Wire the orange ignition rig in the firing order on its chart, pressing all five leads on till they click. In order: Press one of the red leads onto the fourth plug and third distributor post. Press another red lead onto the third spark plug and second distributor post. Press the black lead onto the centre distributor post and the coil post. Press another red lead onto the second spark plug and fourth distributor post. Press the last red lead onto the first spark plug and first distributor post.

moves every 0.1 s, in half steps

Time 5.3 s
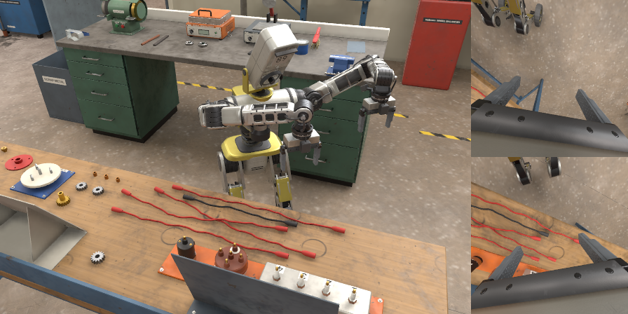C535 R551710529500600501597500526110e481667547 L633710588500600500597500526110e642673660

B543500501
B534500501
B525500500
B516500500
B507500499
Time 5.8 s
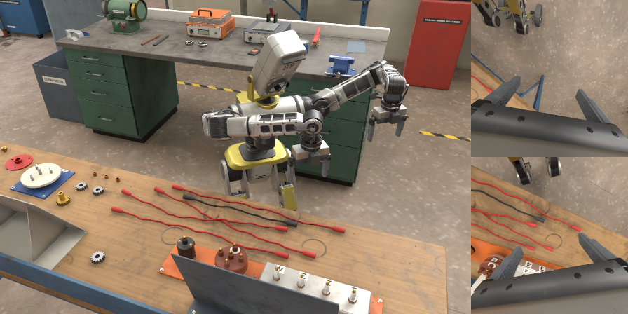C535 R555710514500600501597500526110e486667530 L637710573500600500597500526110e647673643

B501500493
B499500481
L499500498 B499500468
B500500455
R497500499 B501500445
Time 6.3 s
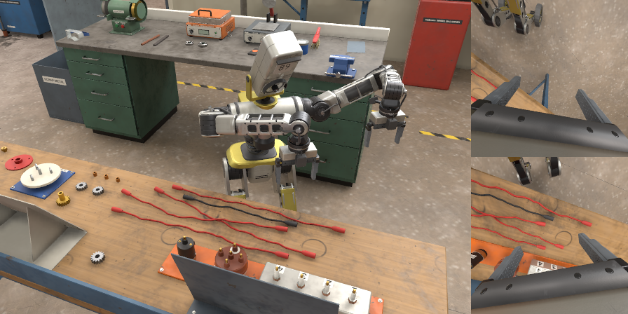C535 R543710512500600500599500515110e478667534 L630710561500600500599500515110e648673631

B501500437
L499500498 B500500431
B500500427
B500500427
B500500429
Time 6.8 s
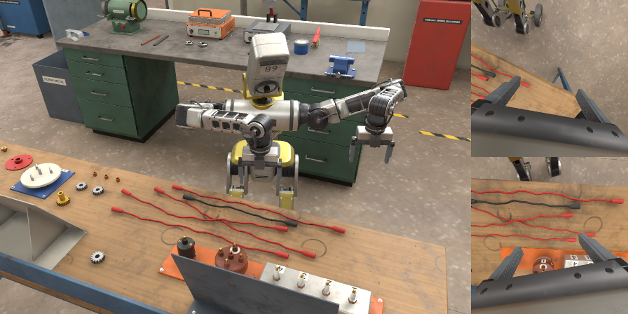C535 R512710511500600501599500487110e456667549 L610710534500600500599500488110e646673598

B500500434
B500500441
B500500450
B500500461
L501500502 B500500473
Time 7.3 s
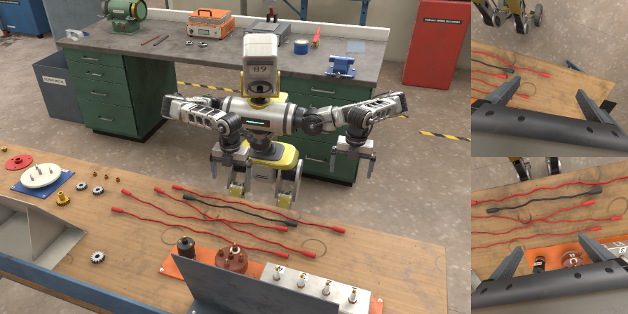C535 R491710515500600500595500468110e442667565 L591710519500600500595500468110e638673572

B500500486
R504500499 L503500501
hold
hold
R498500501
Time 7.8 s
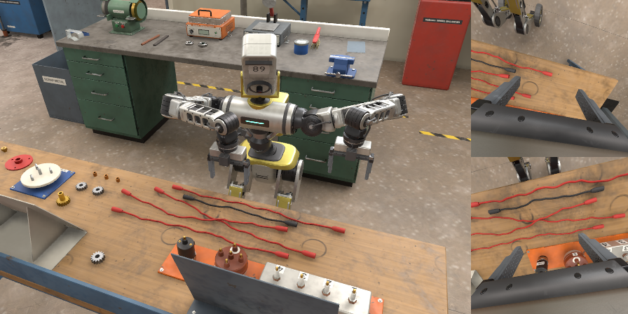C535 R490710515500600500594500467110e441667567 L590710518500600500594500467110e637673570

hold
hold
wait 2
L499502496498500501500
L497504491494500502500
L497506484493502505500e501502502
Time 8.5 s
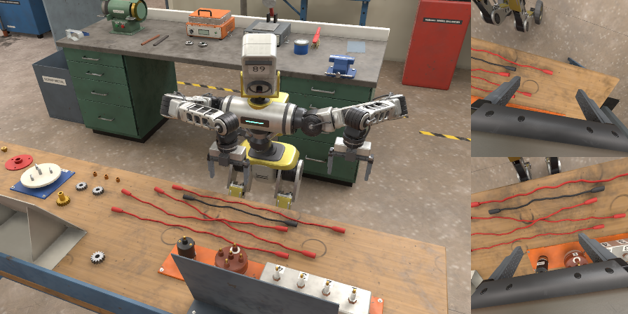C535 R490710515500600500594500467110e441667567 L590710517499600497594500467110e638674569

L495506479491502505500e501500502
L493508473487502507500e503504501
L491510467484504508500e505508502
L489510462479504507500e505510502
L487508456475504509500e506510504
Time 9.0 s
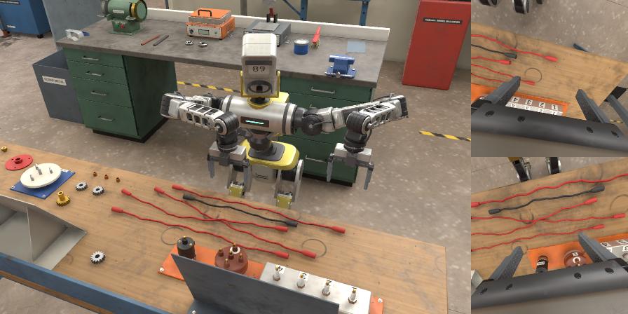C535 R490710515500600500594500467110e441667567 L588713509493599485593501464110e638675570

L487508452474506511500e506512504
L486504448472508510500e506512504
L484502442467510509500e505514502
L481498439464512511500e506514504
L479494440462514511500e508518504
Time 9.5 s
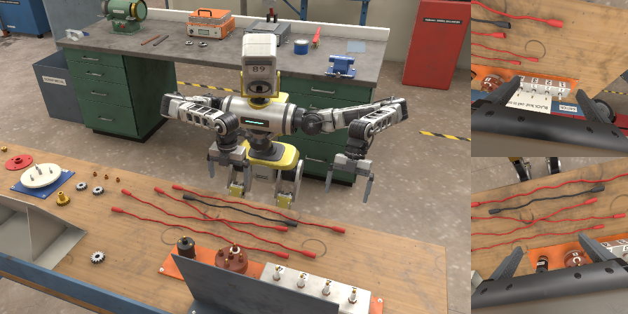C535 R490710515500600500594500467110e441667567 L583714492479587455589498455110e640678571

L477488440461516510500e507518502
L473484442457518509500e504518501
L470478445455520510500e505518502
L466470451452522508500e504518501
L463462456450524507500e504518499
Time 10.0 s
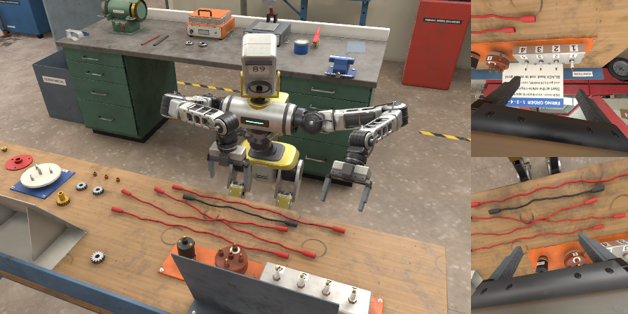C535 R490710515500600500594500467110e441667567 L574707477462559429580482442110e641684571

L461454461445526507500e506526498
L460440465437526503500e505528496
L462424471428528500500e504532494
L465410479419528493500e502536489
L464402489415526488500e500538481
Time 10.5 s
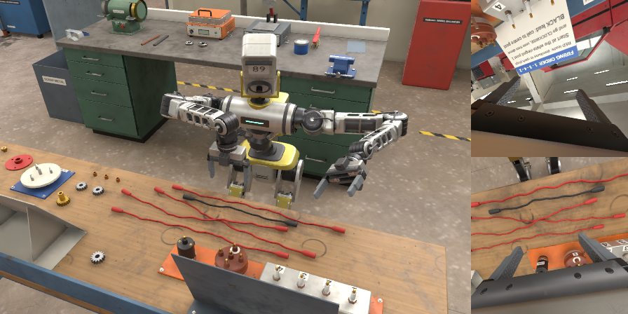C535 R490710515500600500594500467110e441667567 L564687469441508419563442449110e642692569

L460406506416524483500e497536473
L450416522414526478500e491536469
L438428541412528474500e487532464
L430444554413528471500e484528461
Re498496501 L424458567415530469500e481518458
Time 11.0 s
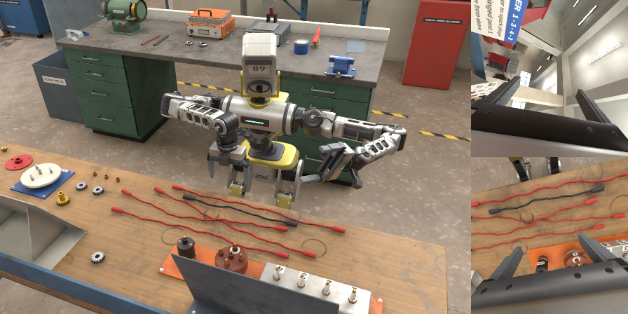C535 R490710515500600500594500467110e441666567 L548668479419468450536407501110e639701560

Re501500502 L417484578417532464500e478510457
L412506588413536459500e475504454
Re501498502 L420528586417536457500e474496456
Re503498501 L431550582420538454500e473488459
L443568573421538451500e471482461
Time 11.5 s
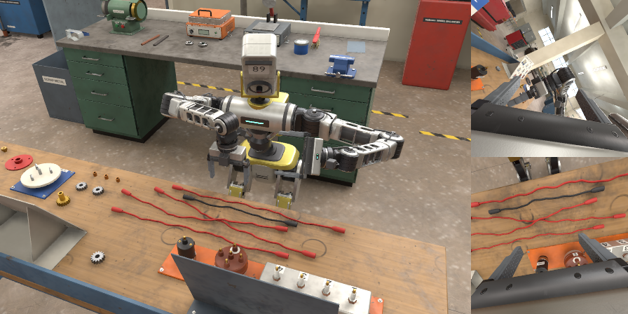C535 R490710515500600500594500467110e441666567 L526675502401488503511425565110e633701548

Re499506496 L457582560426536448500e473476465
L474592547430536446500e472468470
L491596529434534445500e474466473
L508594512437532442500e472464474
L526588495443530440500e473464478
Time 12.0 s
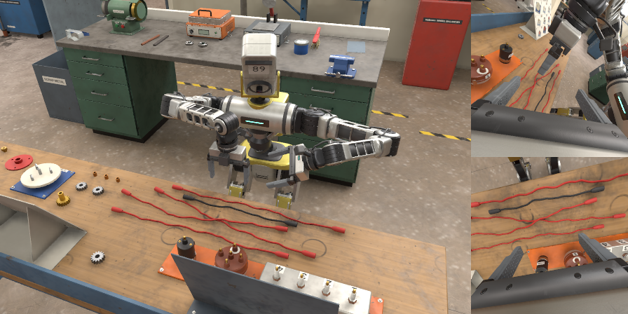C535 R490710515500600500594500467110e441667567 L523700511416550523511474596110e625693540

L541578479446526438500e475460483
L554564466451522439500e477456489
L564548458455518439500e478456493
L571532454460514442500e480456497
L574516451465510444500e480458498
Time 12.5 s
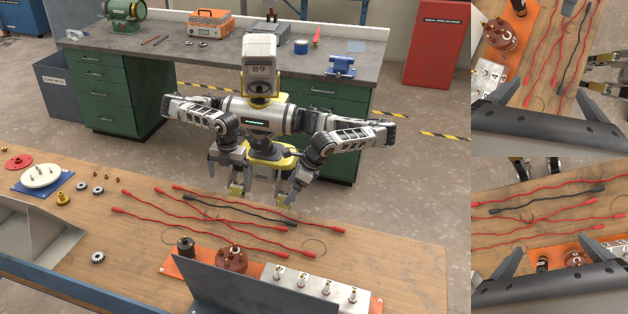C535 R490710515500600501594500467110e441667567 L540714500462592504524506597110e619682537

L574500452469508447500e483464500
L574488457472504451500e484464503
L569480461475500454500e487466505
L565474467479500459500e489470506
L558472471481498464500e490472508
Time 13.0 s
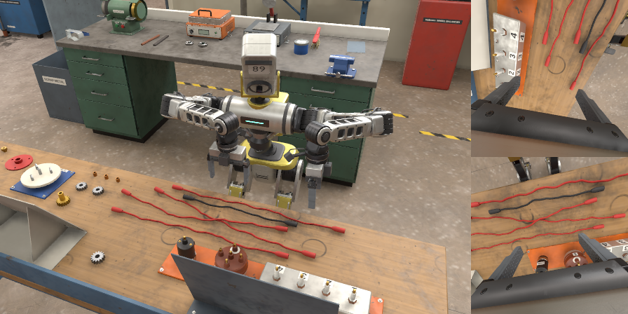C535 R490710515500600500594500467110e441667567 L560709489505598482532516593110e616672538

L550472478485496469500
L541472483489496474500
L534476488490496478500
L525482491492498484500
L515488495495498491500
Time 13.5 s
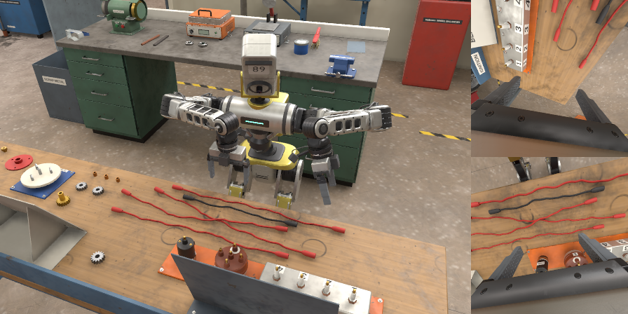C535 R490710515500600500594500467110e441667567 L569703486524593473533518593110e614668540

L508492497
L502498499499500498500
hold
hold
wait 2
R501500497498500501500
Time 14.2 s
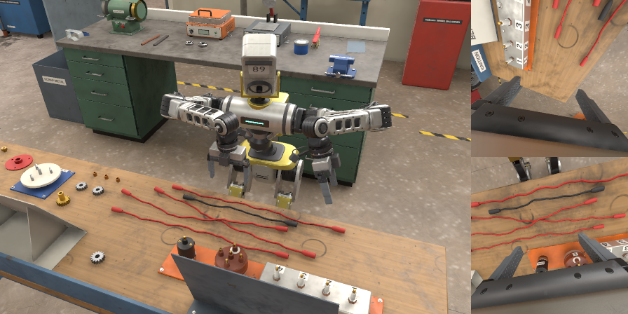C535 R490710515500600500594500467110e441667567 L570702485527592472533519593110e614667540

R501502491496498499500
R502504487491496499500
R502504480487496500500e498494505
R504504475485494499500e499490504
R506504468481492500500e499492504
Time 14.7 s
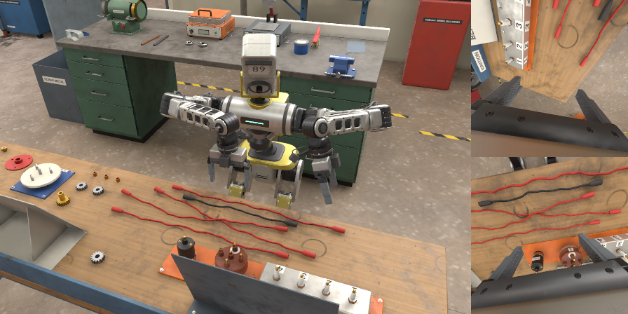C535 R490711511501600491595497470110e441666567 L570702485527592472533519593110e614667540

R506504464477490500500e498494505
R509502459473486501500e498494505
R507500455471484502500e496494506
R511498454468480501500e496490508
R514494450465478502500e495490510
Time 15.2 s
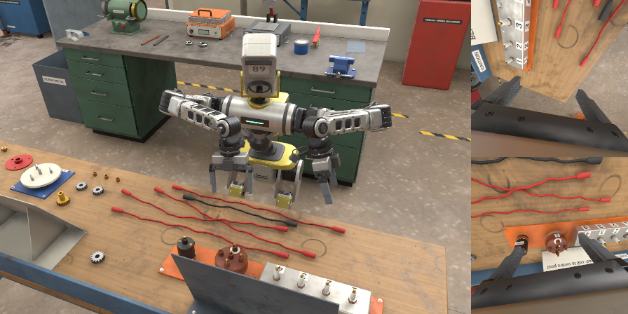C535 R492712501503595469598492483110e440664569 L570702485527592472533519593110e614667540

R516488450461474503500e494490508
R519486453462470505500e495488510
R525482457460466506500e495488510
R533478461458462506500e495488510
R537476468458458508500e495488510
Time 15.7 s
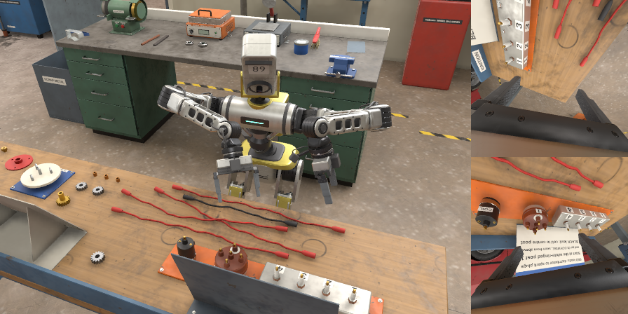C535 R499707486515575436598497519110e439661571 L570702485527592472533519593110e614667540

R541472477457454509500e494488513
R539466484453448512500e486490515
R530454489445444519500e479490518
R521446499441442525500e474492522
R517448513440442530500e468496524
